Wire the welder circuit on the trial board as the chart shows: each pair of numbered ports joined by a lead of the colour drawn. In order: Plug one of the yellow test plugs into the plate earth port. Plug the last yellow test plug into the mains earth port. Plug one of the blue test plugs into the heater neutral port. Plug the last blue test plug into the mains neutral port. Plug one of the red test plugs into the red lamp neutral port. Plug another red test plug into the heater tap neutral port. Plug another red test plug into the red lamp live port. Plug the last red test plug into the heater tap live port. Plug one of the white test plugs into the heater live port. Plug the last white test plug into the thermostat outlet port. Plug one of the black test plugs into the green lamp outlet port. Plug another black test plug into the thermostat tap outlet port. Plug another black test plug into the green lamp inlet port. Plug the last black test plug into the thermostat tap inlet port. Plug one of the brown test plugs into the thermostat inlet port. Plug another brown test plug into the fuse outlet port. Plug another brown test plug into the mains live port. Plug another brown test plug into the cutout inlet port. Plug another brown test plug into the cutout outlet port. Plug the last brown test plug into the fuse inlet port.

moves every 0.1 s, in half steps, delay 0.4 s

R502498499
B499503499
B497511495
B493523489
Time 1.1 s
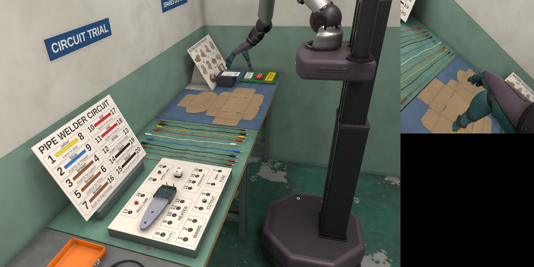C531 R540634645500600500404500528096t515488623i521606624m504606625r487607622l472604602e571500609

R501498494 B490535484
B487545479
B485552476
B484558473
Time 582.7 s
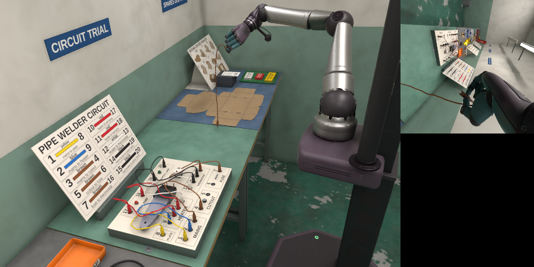C531 R521600609420558514483500402000t519535606i519555608m507544566r490542559l478541554e628571568

hold
hold
R502472490500498502500
R502446482500496502500
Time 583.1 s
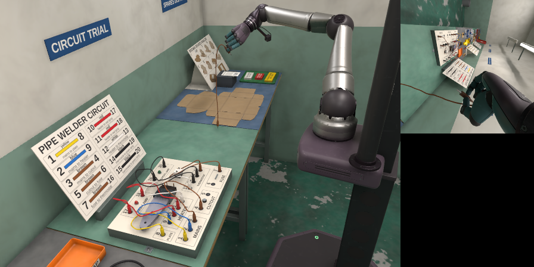C531 R521600609420558514483500402000t519535606i519555608m507544566r490542559l478541554e630575571

R503424470500492500500
R504420460500488500500
R506426452500486500500
R506438442500482500500
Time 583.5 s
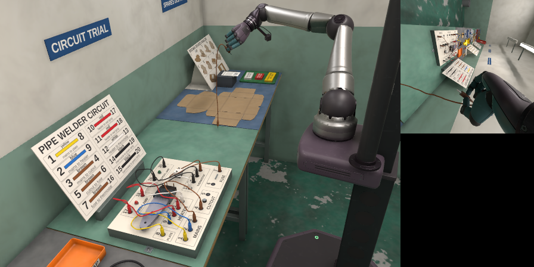C531 R521597608419557513483500401000t519535606i519555608m507544566r490542559l478541554e629574570

R507458430500478500500
R508478419500474500500
R510492410500472500500
R511498400500468500500
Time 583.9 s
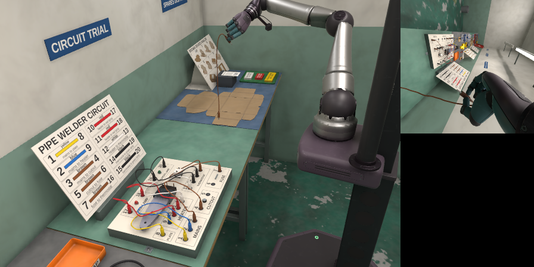C531 R521584601418557507491500400000t519535606i519555608m507544566r490542559l478541554e627570567

R513498390500466500500
R512498379500462500500
R511498381500462500500
R512500387500464500500
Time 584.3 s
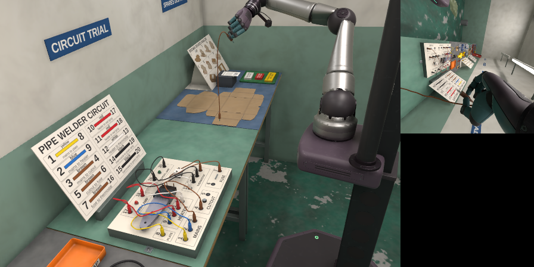C531 R523582587418557495506500400000t519535606i519555608m507544566r490542559l478541554e629568565

R511500398500466500500i501496498
R509498407500470500500i501497498l500500499
R508498418500474500500
R506498427498478500500t499503499l501500500
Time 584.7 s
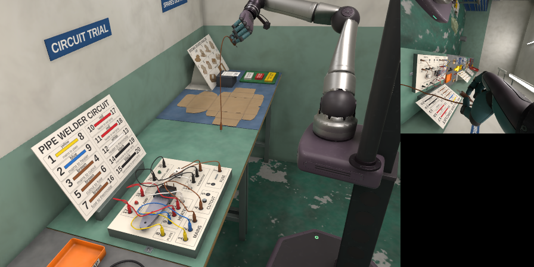C531 R524582567421558478527500404000t519535606i519555608m507544566r490542559l478541554e631566563

R505500437498480500500
R505500448500484500500
R504498460500488500500
R505498470500490500500
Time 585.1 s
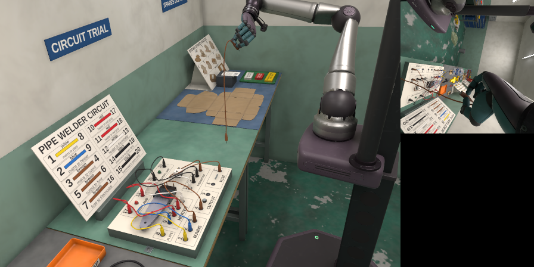C531 R526582552425557466541500409000t518535607i519555608m506544566r490542559l478540553e631566563

R504498483
hold
hold
hold
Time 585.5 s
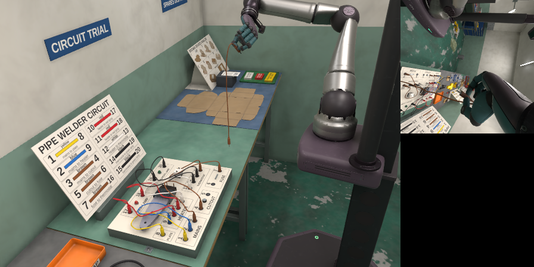C531 R526582545429558460549500413000t518535607i519555608m506544566r490542559l479540554e630566563

hold
R502536500e508506502
R504572501e514516510
R504600501e517526516
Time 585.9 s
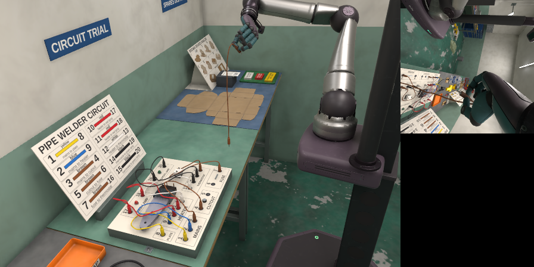C531 R526582544429558459550500413000t518535607i519555608m506544566r490542559l479540554e629566563

R501604502e511530521
R480596505t501504498
R456586512i500496498m500500499r500500499l500500499
R425574520500504500500t501505497i500495497m500500498r500501498l500501499
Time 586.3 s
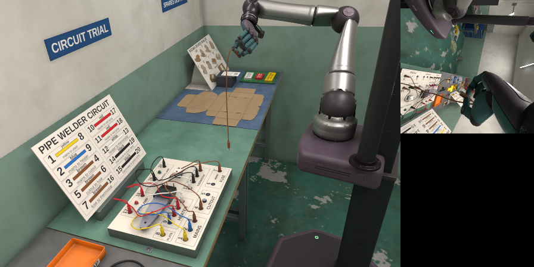C531 R527591544429557459550500413000t518535607i519555608m506544566r490542559l479540554e631568564

R407564526500512500500t501506497i501495497l500501498
R402554529501524502500i501494497m500501498r499501498
R409548527501536502500t500507497
R420542523501544504500
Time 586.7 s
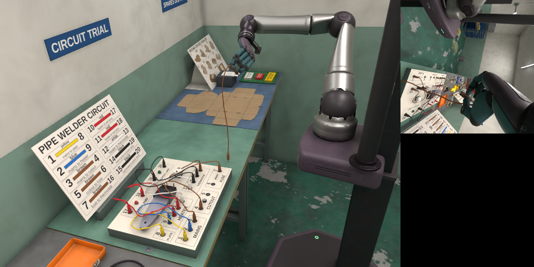C531 R521606546429557459550499413000t518535607i519555608m507544565r490542558l479541553e626573570

R427540519501548504500m500500499l500500499
R431540512499550504500i501494496
R432544501500550502500
R433550481500550502500
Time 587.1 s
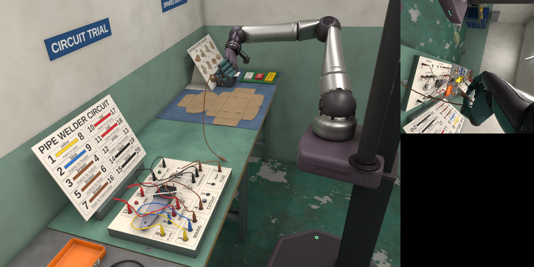C531 R504615551423557471535500406000t518535607i519555608m507545564r490543557l478541552e618577574

R436558459501548502500e480482491
R443564430501546502500e471482491
R450570409501544502500e459484492
R457574392500540502500e444490494
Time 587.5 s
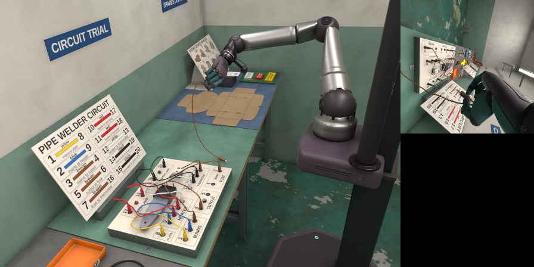C531 R492623553417556493508500400000t518535607i519555608m507545563r489543556l478541551e617576574

R460574387500538502500
R465574382500534502500
R472572382498530501500
R485572379493520502500
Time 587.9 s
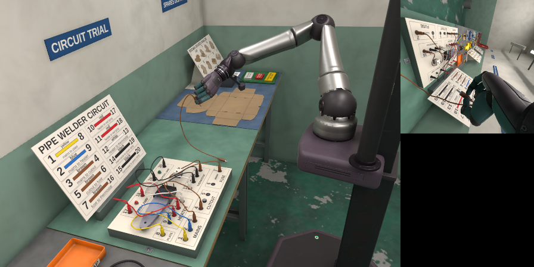C531 R482634541418555514483500401000t518535607i519555608m507545563r489543556l478541551e610574573

R498570378489510503500
R514566378484500504500
R528562381480490505500t501506497i501495497r500501499
R538560382478484507500t501504498i501497498e451646541
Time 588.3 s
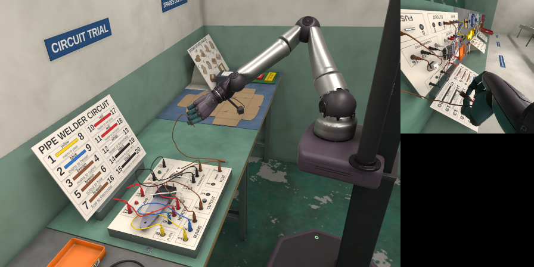C531 R477647523421555527467498406000t518535607i519555608m507545563r489543556l478541551e595577573

R542558383476480506500t501503498m500500502r500500501l501500501e460662537
R542558383476478506500m500499503r500499502l501499502
R541558386476476506500t500503499r500499503l501499503
R537562400478472507500
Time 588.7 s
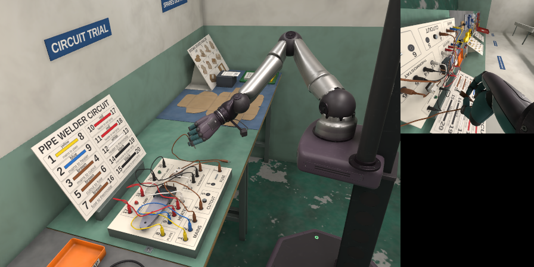C531 R480658502419555519469488406000t518535607i519555608m507545563r490543556l478541551e583595580

R530564421482468506500
R518558451489468503500t500503498m500500501
R510546478494472500500
R505528495498482500500
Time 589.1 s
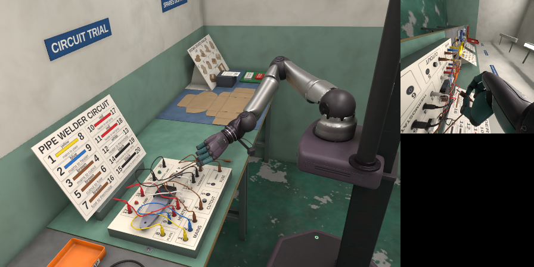C531 R486668483415553501483474405000t519535606i519555608m507544566r490542559l479540553e577623583

R504514501t500503499
R502504500500496500500
hold
hold
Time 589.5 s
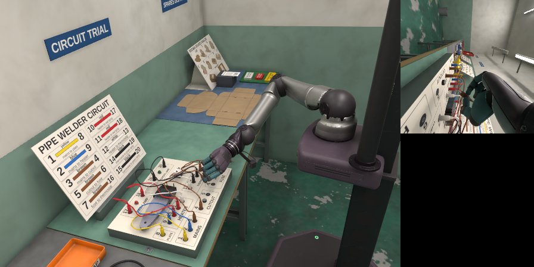C531 R488676476416552485498469405000t519535606i519555608m507544566r490542559l479540554e579636582

hold
hold
hold
R499506498512500501500t500504498
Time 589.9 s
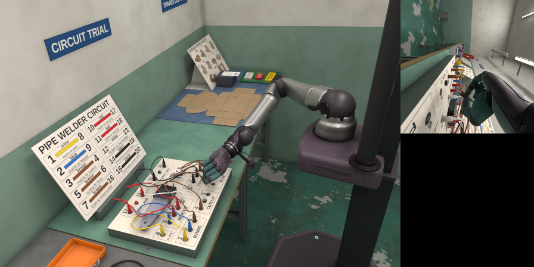C531 R488677476416552483500469405000t519535606i519555608m507544567r490542559l479540554e579637582

R495512495525500500500i500496498m500500499r500500499l500500499
R492516492535500500500
R492516492537500499500l500501499
R492518492537500501500m500501499r500500499
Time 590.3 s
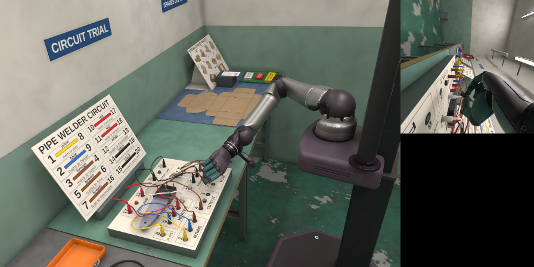C531 R488677476416552484500470405000t519535606i519555608m507544567r490542559l479540554e578636582

R493520494533500500500
R495520497523500500500
R499516498
R500510500
